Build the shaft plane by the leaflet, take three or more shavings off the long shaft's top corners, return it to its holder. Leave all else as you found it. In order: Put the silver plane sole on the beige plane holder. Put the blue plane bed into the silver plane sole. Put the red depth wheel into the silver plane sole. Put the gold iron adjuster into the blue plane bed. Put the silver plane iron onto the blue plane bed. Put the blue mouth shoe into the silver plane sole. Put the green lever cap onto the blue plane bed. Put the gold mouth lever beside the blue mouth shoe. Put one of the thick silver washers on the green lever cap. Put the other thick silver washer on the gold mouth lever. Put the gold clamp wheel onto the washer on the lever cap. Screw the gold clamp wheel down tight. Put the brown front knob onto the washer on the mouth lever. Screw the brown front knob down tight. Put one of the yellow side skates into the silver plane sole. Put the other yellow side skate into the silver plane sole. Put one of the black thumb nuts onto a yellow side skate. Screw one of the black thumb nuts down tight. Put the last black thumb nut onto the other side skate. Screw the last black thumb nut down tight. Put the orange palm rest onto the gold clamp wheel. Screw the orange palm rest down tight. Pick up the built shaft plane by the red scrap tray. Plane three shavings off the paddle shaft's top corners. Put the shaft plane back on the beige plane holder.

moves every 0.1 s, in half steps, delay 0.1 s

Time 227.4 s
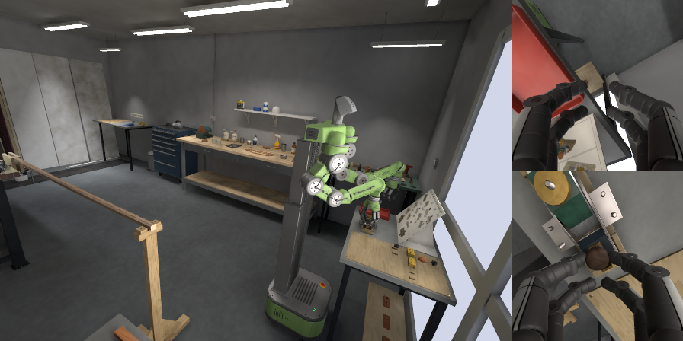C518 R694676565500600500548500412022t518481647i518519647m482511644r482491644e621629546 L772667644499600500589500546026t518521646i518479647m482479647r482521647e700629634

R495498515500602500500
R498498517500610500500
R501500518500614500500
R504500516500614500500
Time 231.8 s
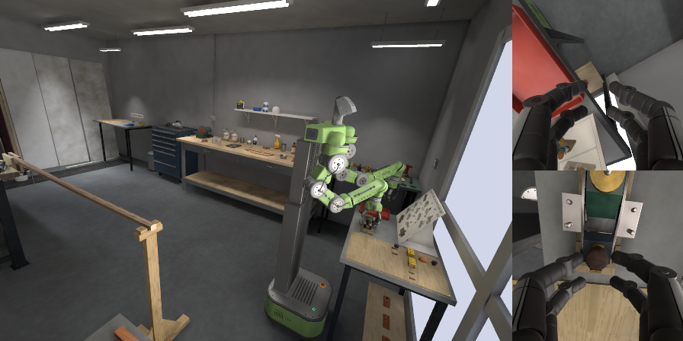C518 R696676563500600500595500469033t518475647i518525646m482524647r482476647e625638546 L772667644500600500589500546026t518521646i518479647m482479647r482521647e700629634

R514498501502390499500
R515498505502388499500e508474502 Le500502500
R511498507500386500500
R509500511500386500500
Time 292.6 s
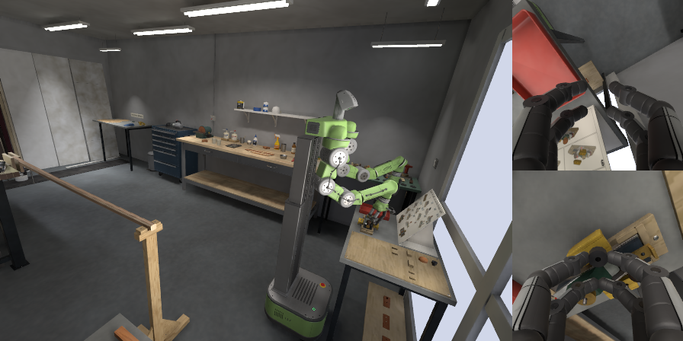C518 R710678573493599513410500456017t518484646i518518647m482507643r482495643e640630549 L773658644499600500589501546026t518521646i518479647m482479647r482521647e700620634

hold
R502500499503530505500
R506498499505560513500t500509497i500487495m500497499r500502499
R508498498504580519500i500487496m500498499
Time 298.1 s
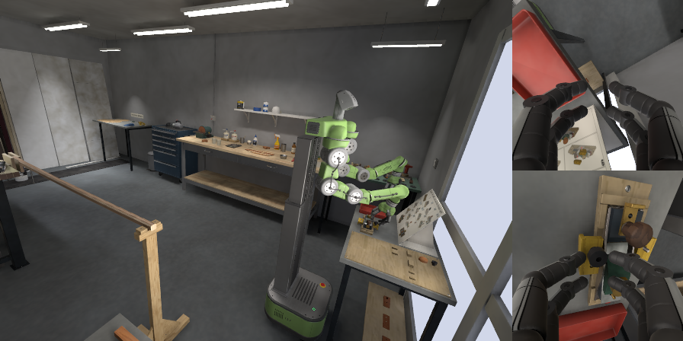C518 R713678572480594527407473526027t518479647i518522647m482521647r482479647e649623547 L773658644500600500589500546026t518521646i518479647m482479647r482521647e700620634

R483496498526398485500
R486498496524406486500
R488498495521422488500
R491498496512454493500
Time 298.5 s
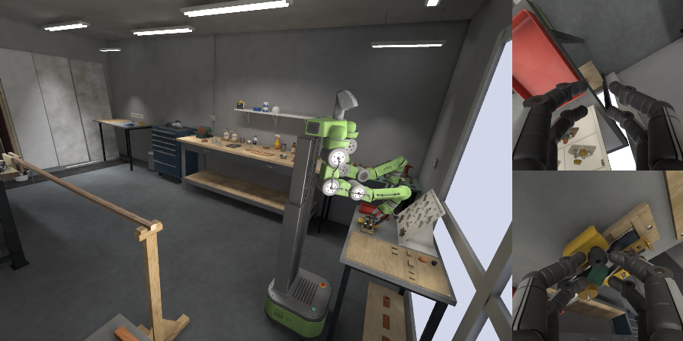C518 R710677572470592526413485453027t518479647i518522647m482521647r482479647e652617547 L772658644500600500589500546026t518521646i518479647m482479647r482521647e700620634

R495498499
hold
hold
Rt500503500i500497500m500497500r500503500
Rt500506500i500495500m500495500r500505500
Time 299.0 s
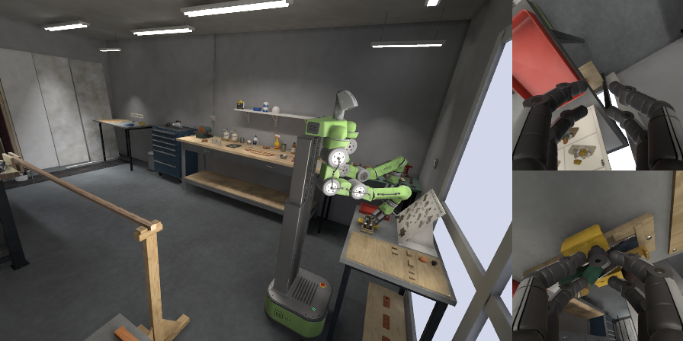C518 R710677572468591525420488442027t518479647i518521647m482521647r482479647e653615548 L772658644500600500589500546026t518521646i518479647m482479647r482521647e700620634

Ri500495500m500495500r500505500
Rt500505500i500495500m500495500r500505500
Rt500503499i500496499m500498499r500503499
Rt500506497i500491496m500494497r500507497
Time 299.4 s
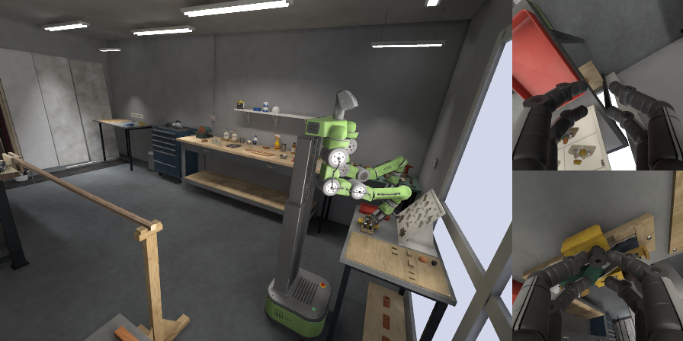C518 R710677572468591525420488442019t518483648i518518647m482516647r482484647e653615548 L773658644499600500589500546026t518521646i518479647m482479647r482521647e700620634

R497500499498504501500t500508496i500489495m500492496r500508496
R501500502492532502500i500490496
R506500503483564507500t500509497i500489497m500495499r500505499
R508500502479586512500r500502500
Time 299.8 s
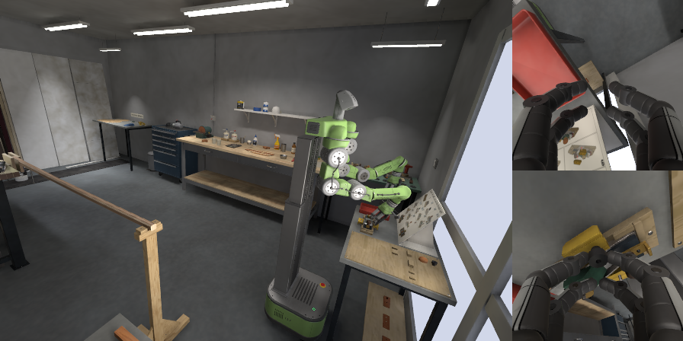C518 R710678572471592526411484457018t518484646i518518646m482508643r482492643e652617548 L773658644499600500589500546026t518521646i518479647m482479647r482521647e700620634

R510502501476598514500t500508498i500488496
R510502497474602515500
R509502495474602515500
R508504493474604515500
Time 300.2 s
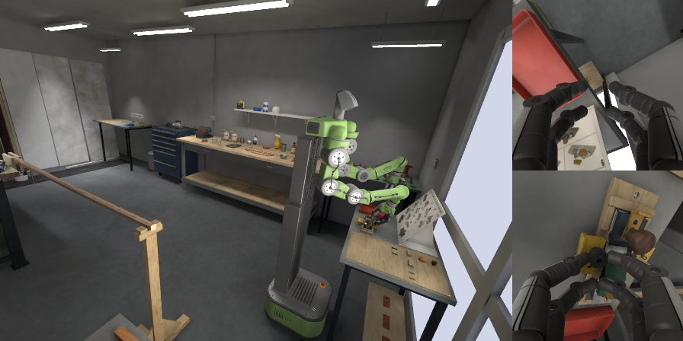C518 R714678572481595526409473530018t518484647i518518647m482507643r482493643e649623547 L773658644499600500589501546026t518521646i518479647m482479647r482521647e700620634

R507502492476604514500
R504502491477604516500
R503502489475604517500
R500502488475604517500
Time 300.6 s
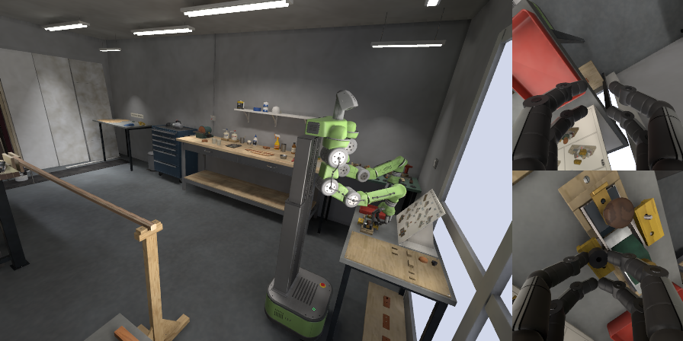C518 R716679570489597520461478589018t518484647i518518647m482507643r482493643e647629548 L772658644500600500589500546026t518521646i518479647m482479647r482521647e700620634

R498502488474602515500
R495500487474602515500
R492500486476604514500e510498506
R490500487474604515500e510494506
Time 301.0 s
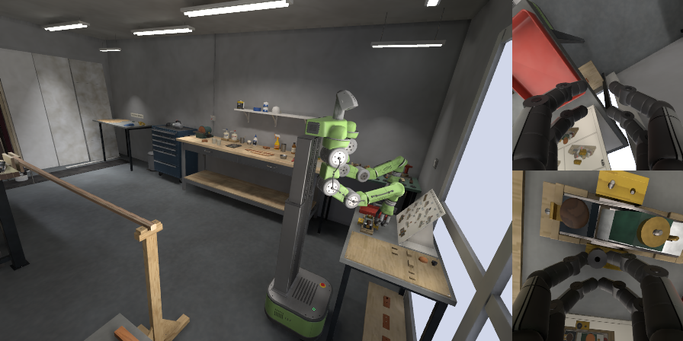C518 R716680567489599508538496592018t518483647i518517646m482507643r482493643e647631549 L773658644500600500589500546026t518521646i518479647m482479647r482521647e700620634

R489498488474602515500e515490505
R486498492474604515500i499491497
R485496495474604515500
R484496496474602515500
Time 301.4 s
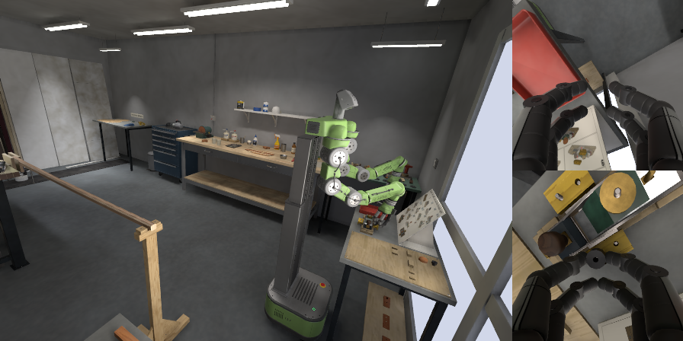C518 R714679565481598501591517537017t518482648i518516645m482507643r482493643e650629550 L772658644499600500589500546026t518521646i518479647m482479647r482521647e700620634

R483496498476600514500t501510496i499492498
R485496502477592513500
R486496503481576511500i499493499
R489498501489544509500
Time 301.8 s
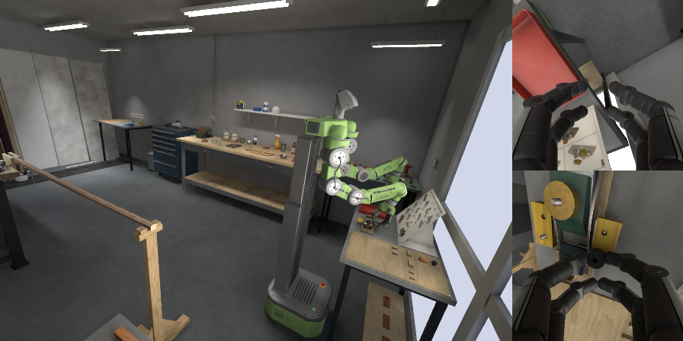C518 R711679565471596500589527464017t518482648i518516645m482507643r482493643e652626551 L773658644500600500589500546026t518521646i518479647m482479647r482521647e700620634

R494498501498516504500
hold
R497500499
hold
Rt500508497i499494499
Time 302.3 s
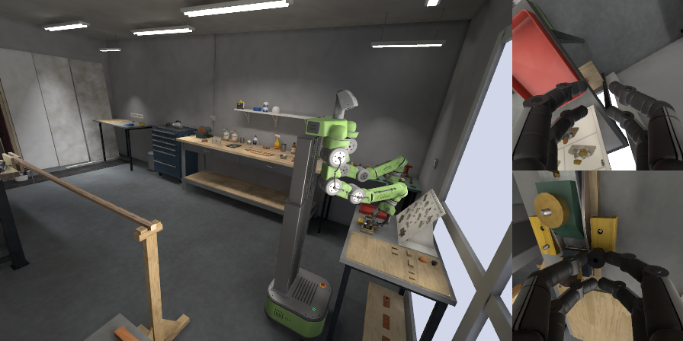C518 R710678565470595502583527452018t519482648i518516646m482507643r482493643e653624550 L772658644500600500589500546026t518521646i518479647m482479647r482521647e700620634

Rt500503499i500498500
Rt500499500i500501500m500501500r500499500
Rt500499500i500501500m500502500r500498500
Rt500498500i500502500m500503500r500497500
Rt500498500i500502500m500503500r500497500
Rt500496499i500505500m500507501r500493501
Rt500498499i500505500m500509502r500491502
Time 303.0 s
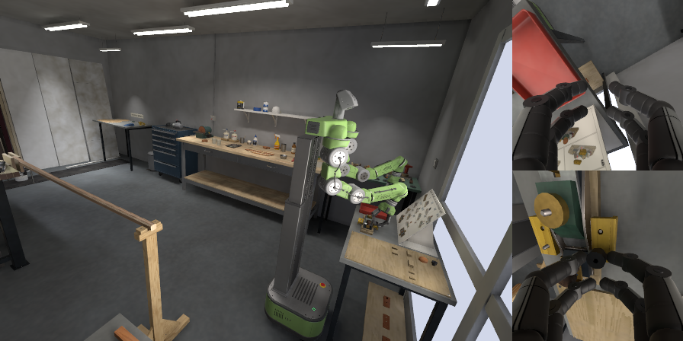C518 R710679565469595502583528452024t519479648i518519646m482510643r482490644e653624550 L773658644500600500589500546026t518521646i518479647m482479647r482521647e700620634

Rm500509502r500491502
Ri500500501r500494502
R497498499502494499500t500501500m500504502r500496502
R501500497509466495500r500498501
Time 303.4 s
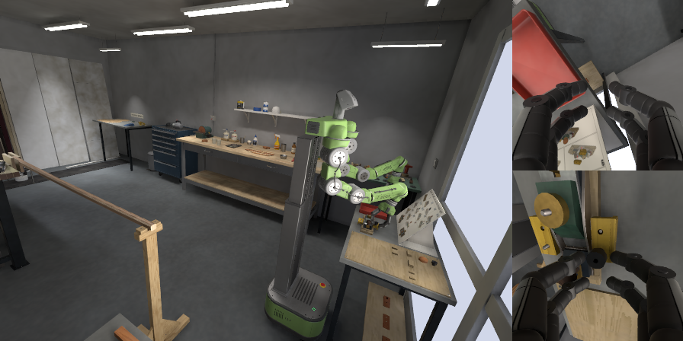C518 R710679565469595502583528452029t519478647i518523646m482519646r482481646e653624550 L772658644500600500589500546026t518521646i518479647m482479647r482521647e700620634

R505500497516436491500m500502501
R508500498520416486500r500499500
R511500499523404484500
R510500501526398485500
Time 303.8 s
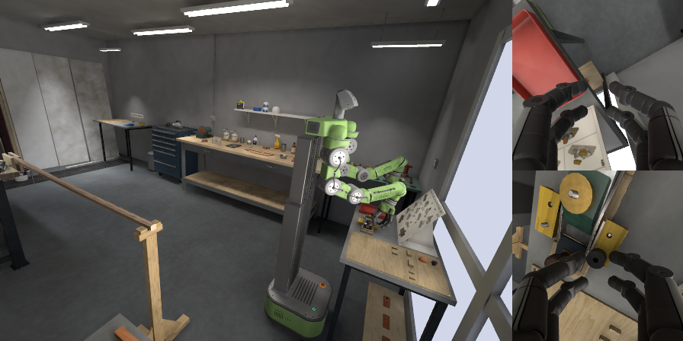C518 R712679564476597500597524503027t519479647i518522647m482521647r482479647e651625550 L773658644499600500589501546026t518521646i518479647m482479647r482521647e700620634

R509500504526396485500
R508500507526398485500
R508500509526398485500
R506498510526398485500
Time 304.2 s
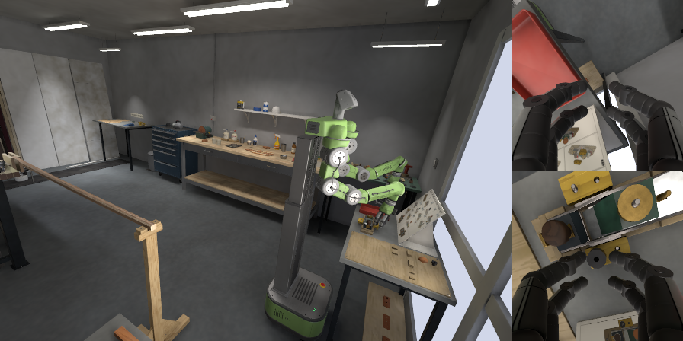C518 R715679566486599505567506574027t519479647i518522647m482522647r482478647e648626550 L772658644499600500589500546026t518521646i518479647m482479647r482521647e700620634

R502496512526398485500
R498498513526398485500
R497498511525398483500
R495496512525398483500
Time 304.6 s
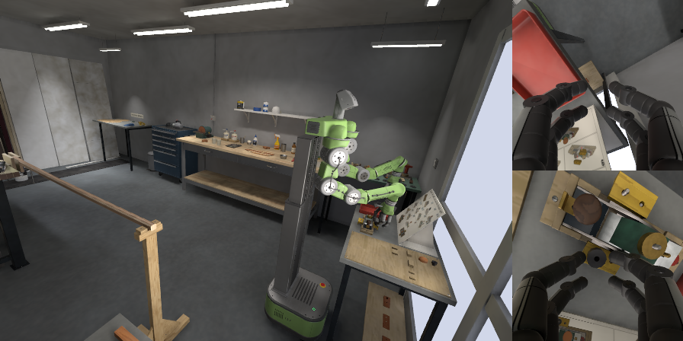C518 R716679569490598515494484599027t519479647i518522647m482522647r482478647e646625548 L772658644499600500589500546026t518521646i518479647m482479647r482521647e700620634

R493496511526396485500
R490496510526396485500
R487496510526398485500
R485496506524398486500
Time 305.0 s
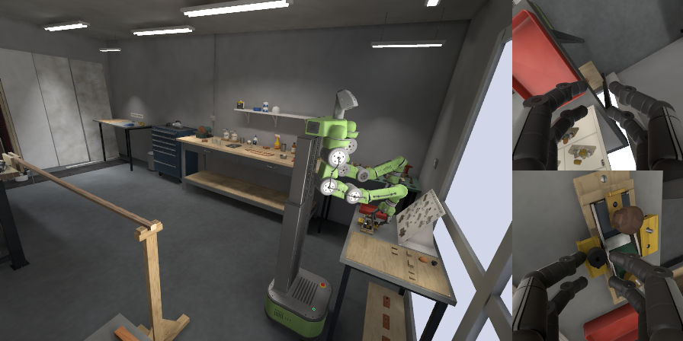C518 R715678572485596525425472561027t519479647i518522647m482522647r482478647e647623547 L772658644500600500589500546026t518521646i518479647m482479647r482521647e700620634

R485496502526398485500
R484494500526398485500
R483496498525398483500
R485498497523406484500
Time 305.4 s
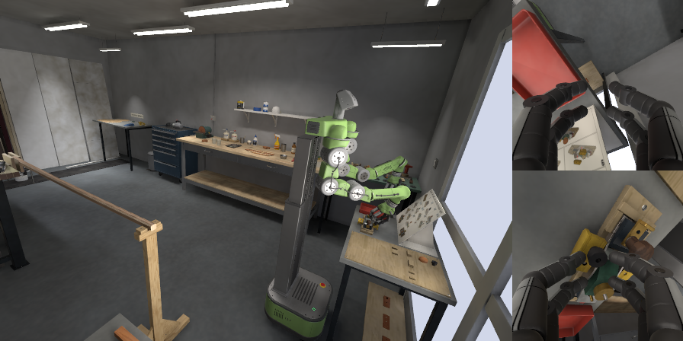C518 R711678573474593527404478486027t519479647i518522647m482522647r482478647e650618547 L773658644500600500589500546026t518521646i518479647m482479647r482521647e700620634

R488498495519422489500
R494498497510456494500
R496498498503486498500
R497500499502498499500
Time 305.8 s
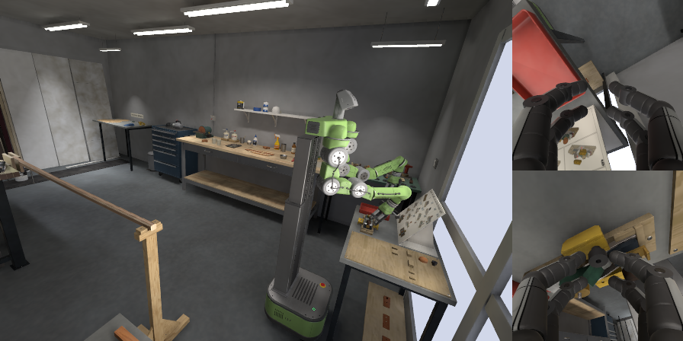C518 R710677572468592525420488442027t519479647i518522647m482522647r482478647e653613548 L773658644500600500589500546026t518521646i518479647m482479647r482521647e700620634

hold
hold
Rt500504500i500497500m500497500r500503500
Rt500506500i500494500m500494500r500505500
Rt500506500r500505500
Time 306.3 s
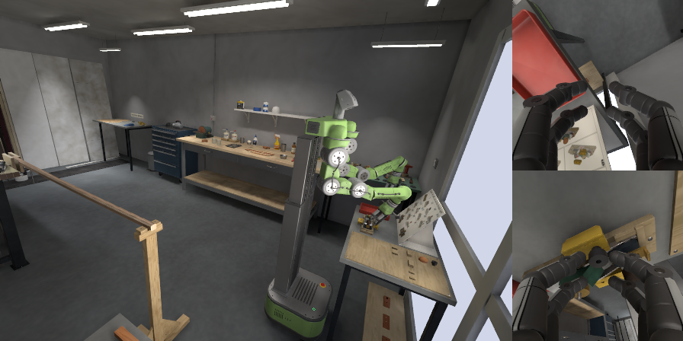C518 R710678572469592525420488441026t519479647i518522647m482521647r482479647e653613548 L772658644500600500589500546026t518521646i518479647m482479647r482521647e700620634

Rt500501500i500499500m500494500r500505500
Rt500503498i500496498m500497499r500502499
R495498499t500507497i500490496m500494497r500506497
R497498499498506501500t500509496i500487495m500492496r500508496
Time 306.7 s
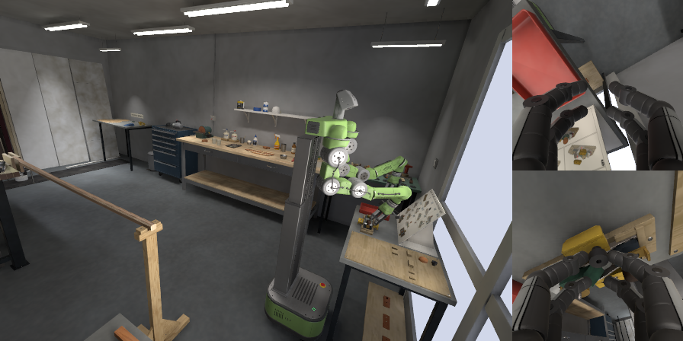C518 R710678572469592525420488442022t519482647i518520647m482515647r482484647e653613548 L772658644500600500589500546026t518521646i518479647m482479647r482521647e700620634

R501498502491532505500t500509497i500489496
R504498502484562509500r500504499
R508498502479586512500
R510500501476598514500
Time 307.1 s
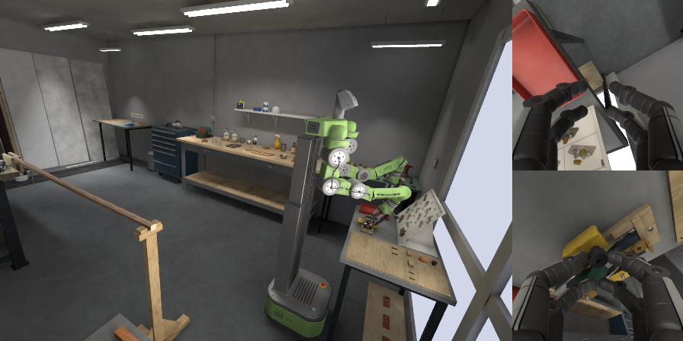C518 R711678573471592527409482464019t518483647i518518646m482508643r482492643e651616547 L773658644499600500589501546026t518521646i518479647m482479647r482521647e700620634

R511502499474602515500
R509502495474604515500
R508502493474602515500e489516501
R507502492474602515500
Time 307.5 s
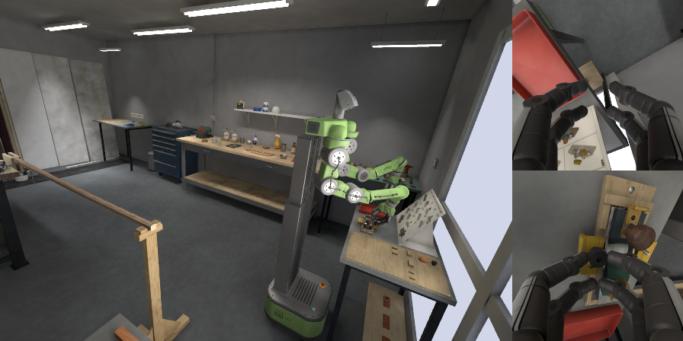C518 R714678572482595527413473540019t518483647i518518647m482507643r482492643e648623547 L773658644499600500589501546026t518521646i518479647m482479647r482521647e700620634

R505502488474604515500
R502502487474604515500
R499502487475604517500
R498500488475604517500
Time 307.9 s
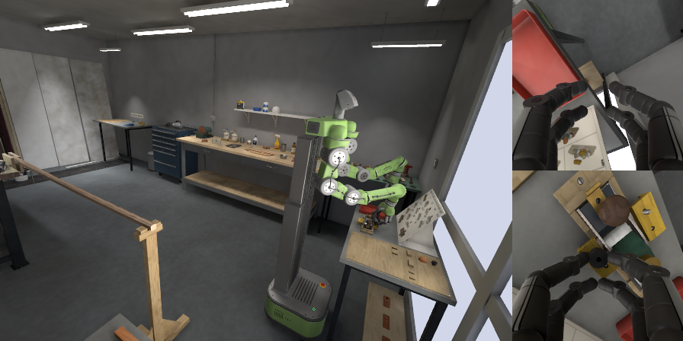C518 R716679570490598518470480593019t518483647i518518646m482507643r482492643e646626548 L772658644500600500589500546026t518521646i518479647m482479647r482521647e700620634

R495500487474604515500
R493498488474604515500
R491498489474602515500
R489498488474602515500
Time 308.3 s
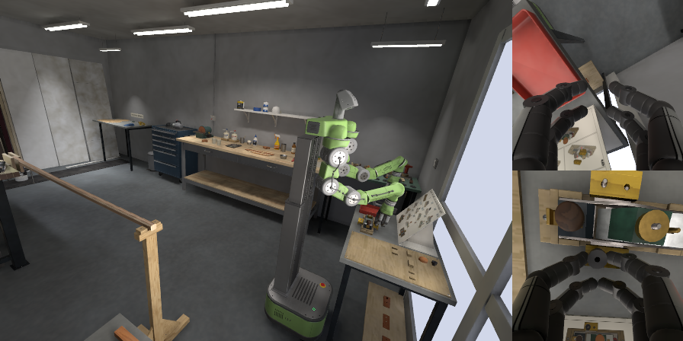C518 R715680567488599507548499588018t518483647i518517646m482507643r482492643e647628549 L773658644499600500589500546026t518521646i518479647m482479647r482521647e700620634

R486496492474602515500i499493498e515492505
R484496493474602515500
R484496496474604515500
R485498497476602514500
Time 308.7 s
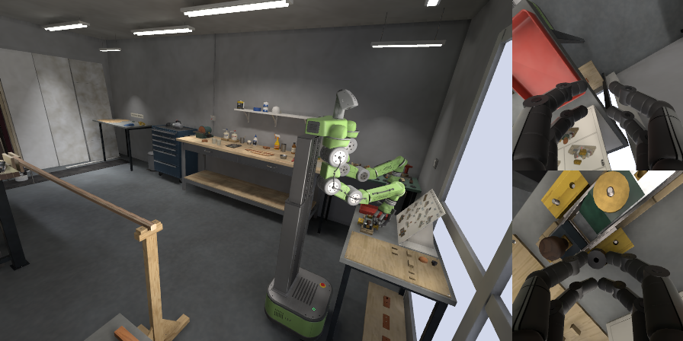C518 R713679565479598500594520528018t518483647i518516645m482507643r482492643e650627550 L773658644500600500589500546026t518521646i518479647m482479647r482521647e700619634

R487496501477592513500
R487496501479576512500
R491498501488544507500i499494500
hold
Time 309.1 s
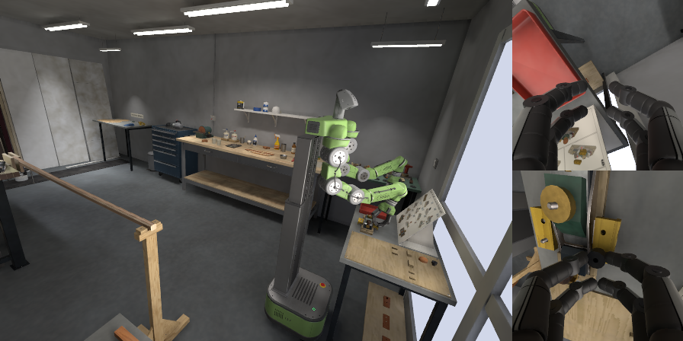C518 R710679565470595501587527458018t519482647i518516645m482507643r482492643e653625551 L772658644500600500589500546026t518521646i518479647m482479647r482521647e700619634

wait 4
Rt500505498i500496499
Rt500501500i500500501
Rt500499500i500501500m500501500r500499500
Rt500498500i500502500m500502500r500498500
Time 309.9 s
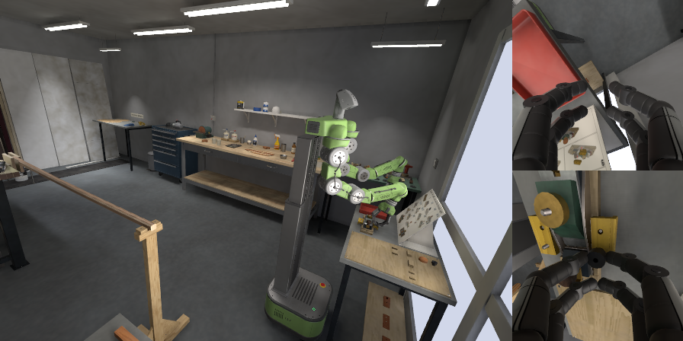C518 R710679565470595501584527452021t519481648i518518647m482507643r482492643e653624550 L772658644500600500589500546026t518521646i518479647m482479647r482521647e700619634

Rt500498499i500502499m500503500r500497500
Rt500497499i500503499m500504500r500496500
Rt500497500i500504500m500504500r500496500
Rt500498500i500502500m500506501r500494501
R499498498505484497500i500500501m500508503r500493502e500490500 Le503502501
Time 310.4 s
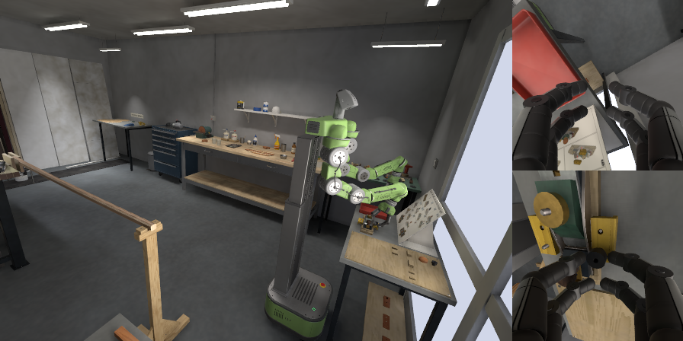C518 R710679565469595501584528452027t519478647i518521646m482511643r482488643e653624550 L772658644500600500589500546026t518521646i518479647m482479647r482521647e700619634

R503498498512452493500t500501500i500500501m500508503r500493503
R505500497519424489500
R508502498523408487500r500497501
R512500500526400485500m500502501
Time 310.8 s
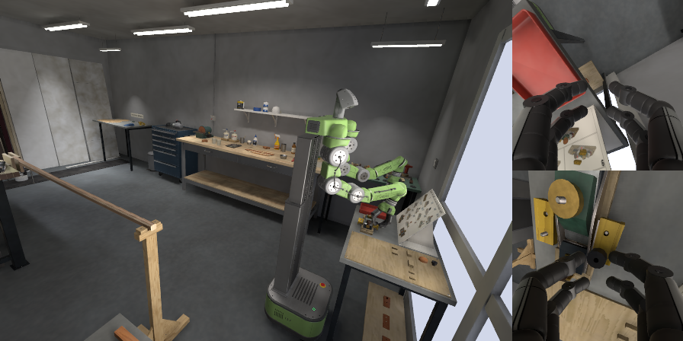C518 R711679564473596500595526485028t519478647i518522647m482519646r482481646e652623550 L772658644499600500589501546026t518521646i518479647m482479647r482521647e700620634

R511500503526398485500
R509500504525398483500
R508500507526398485500
R506498510526398485500r500499501
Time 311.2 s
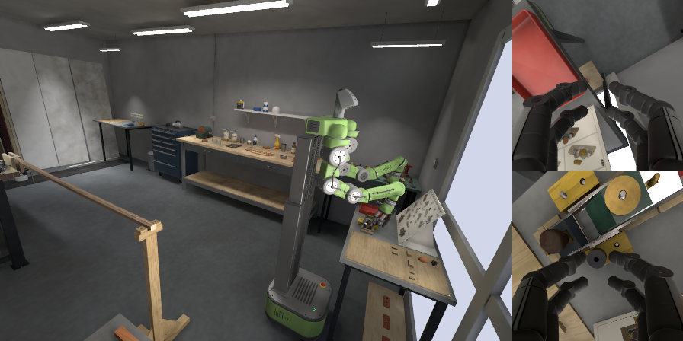C518 R714679565484599502579511560027t519478647i518522647m482521647r482479646e648624550 L772658644499600500589501546026t518521646i518479647m482479647r482521647e700620634

R504498511526398485500
R501498513526398485500
R498496513526396485500
R495496512525396483500
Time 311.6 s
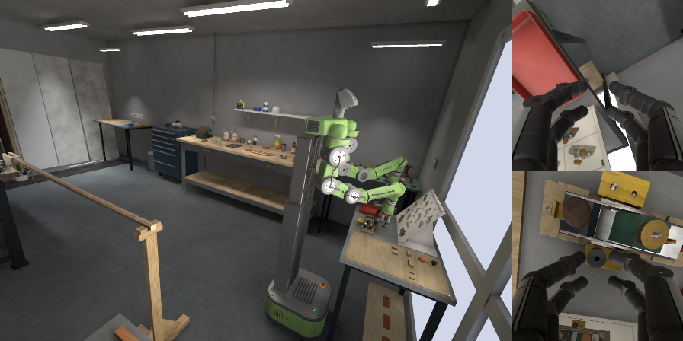C518 R716679568489599512514489598027t519478647i518522647m482521647r482478647e646624548 L772658644499600500589501546026t518521646i518479647m482479647r482521647e700620634

R493498511525398483500
R491496512526398485500
R490496510526396485500
R488494507526396485500
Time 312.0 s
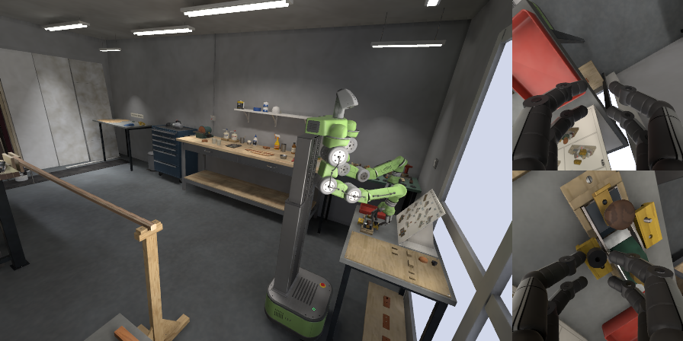C518 R715679571487597523440474576027t519478647i518522647m482521647r482478647e647622547 L772658644500600500589500546026t518521646i518479647m482479647r482521647e700620634

R484496504526398485500
R485496502526398485500
R484496500526396485500
R485496497524402486500
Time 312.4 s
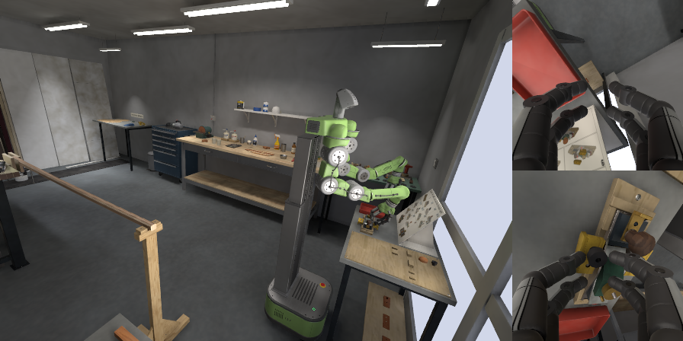C518 R712678573477593528403475505027t519478647i518522647m482521647r482478647e650617547 L773658644500600500589500546026t518521646i518479647m482479647r482521647e700620634

R485498495522414485500
R488498495516438491500
R494498497507470496500
hold
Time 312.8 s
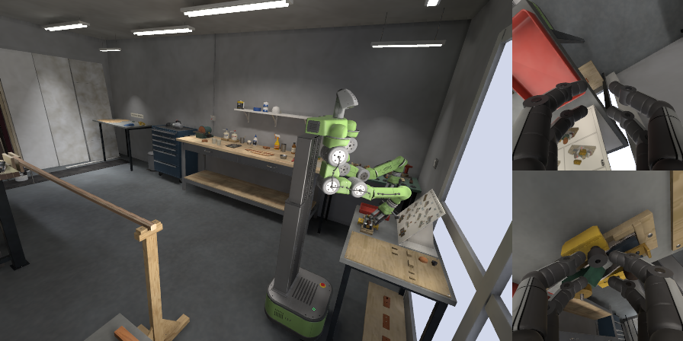C518 R710678572469592525418487444027t519478647i518522647m482521647r482478647e653612548 L773658644500600500589500546026t518521646i518479647m482479647r482521647e700620634

R497500499
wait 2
Rt500504500i500497500m500497500r500504500
Rt500506500i500495500m500495500r500506500
Rt500506500i500495500m500495500r500506500
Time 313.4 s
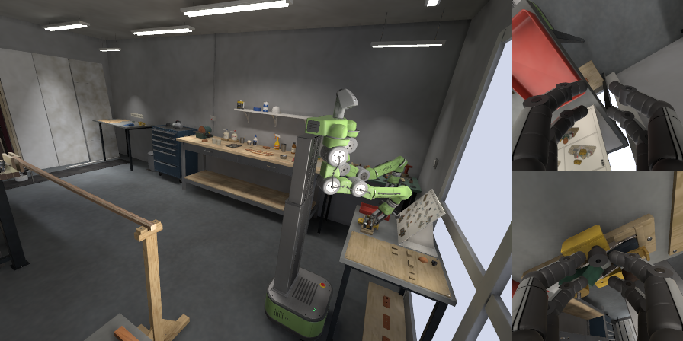C518 R710677572468592525420488441026t519479647i518521647m482521647r482479647e653612548 L772658644500600500589500546026t518521646i518479647m482479647r482521647e700620634

Rt500501500i500499500m500495500r500506500
Rt500504498i500495498m500497498r500504498
Rt500507497i500490496m500493497r500508496
R497500499498506501500t500509497i500488496m500492497r500508496
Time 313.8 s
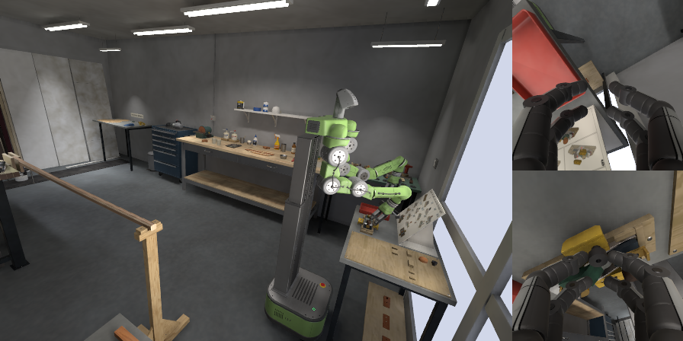C518 R710677572468592525420488441022t519482647i518520647m482515646r482486647e653612548 L773658644500600500589500546026t518521646i518479647m482479647r482521647e700620634

R501500502493534504500
R504500502484564509500
R508502502479584512500
R510502501476596514500
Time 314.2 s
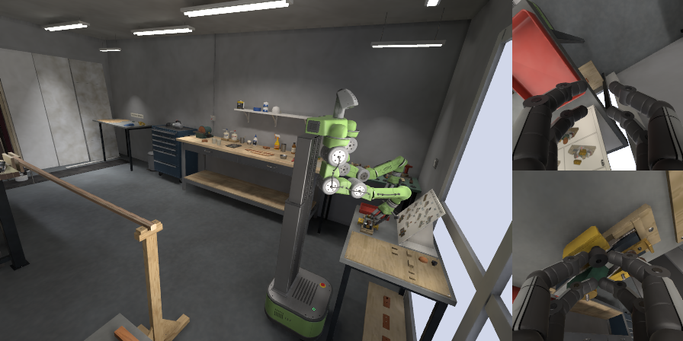C518 R711678572472592527408482464019t518483647i518519647m482508644r482493643e652614547 L773658644499600500589501546026t518521646i518479647m482479647r482521647e700620634

R509502499474602515500
R510504497474604515500
R508504493474604515500
R507502492474604515500
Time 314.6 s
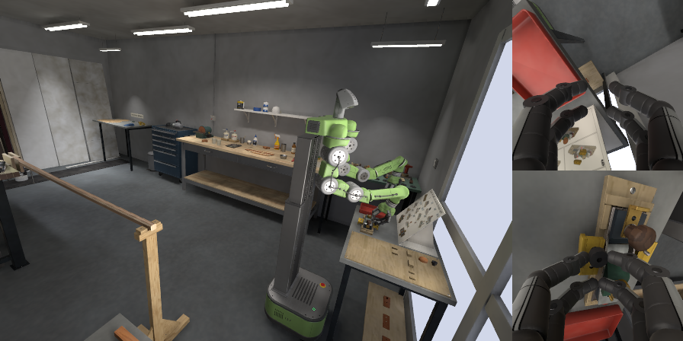C518 R714679572482595526412473540019t518484647i518519647m482508644r482493643e648621547 L773658644499600500589501546026t518521646i518479647m482479647r482521647e700620634

R504502491474604515500
R502502487475604517500
R499502487477604516500
R498502488476604514500
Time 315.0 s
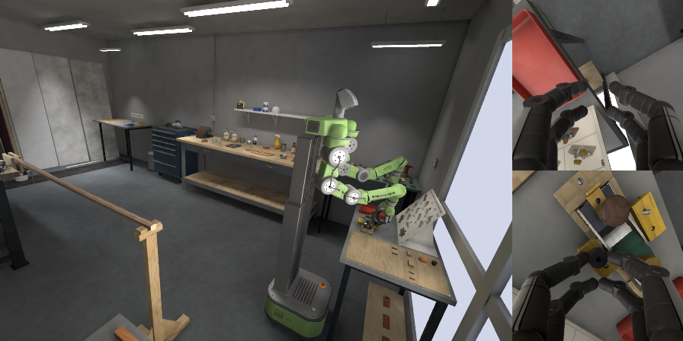C518 R716680570489598518471480593019t518483647i518518647m482508644r482493643e646625548 L772658644499600500589500546026t518521646i518479647m482479647r482521647e700620634

R495500487474602515500e507500508 Le503502501
R493500488474602515500e511498507
R491498489474604515500e513500506
R489498488474604515500e515498505
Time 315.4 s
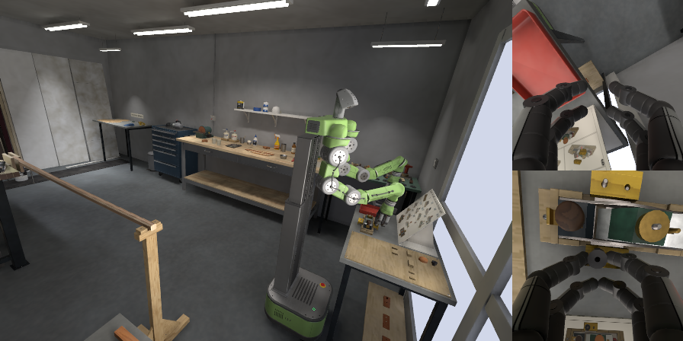C518 R716680567488599507547499588018t518483647i518517646m482508644r482493643e647626549 L773658644500600500589500546026t518521646i518479647m482479647r482521647e700620634

R486498492474602515500
R485496495474602515500t500509497i499492498
R484496496474604515500
R485496497474602515500
